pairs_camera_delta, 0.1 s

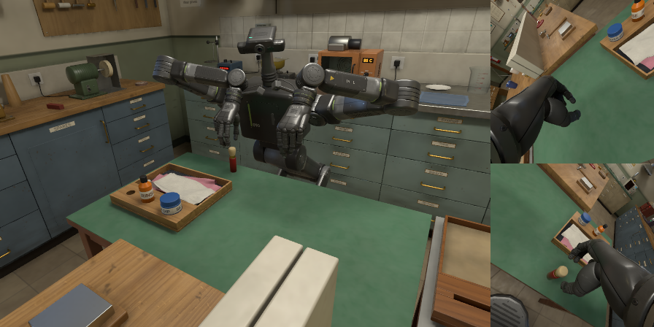R -53 -86 1139, 5 89 44, -46 41 -78, 52, tips 15 13 124, 24 80 125, 6 80 125, -10 40 66, -21 39 59. L 124 -35 908, 5 90 44, 57 -39 72, 7, tips 15 -31 125, 15 -63 125, 7 -43 74, -10 -41 66, -22 -40 59. Base. Camera 556, -5 -89 -45

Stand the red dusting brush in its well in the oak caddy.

R: position x=+2 y=+11 z=+5 grip=+1 thumb thumb_x=+0 thumb_y=-1 thumb_z=+0 index index_x=+0 index_y=+0 index_z=+0 middle middle_x=+0 middle_y=+1 middle_z=+0 ring ring_x=+0 ring_y=+0 ring_z=-1 little little_x=+0 little_y=+0 little_z=+0 | L: position x=+0 y=+0 z=+0 grip=+1 thumb thumb_x=+0 thumb_y=+0 thumb_z=-1 index index_x=-1 index_y=+0 index_z=+0 middle middle_x=+0 middle_y=+0 middle_z=+0 ring ring_x=+0 ring_y=+0 ring_z=+0 little little_x=+0 little_y=+0 little_z=+0 | base forward=+0 left=+0 turn_left=+0.0
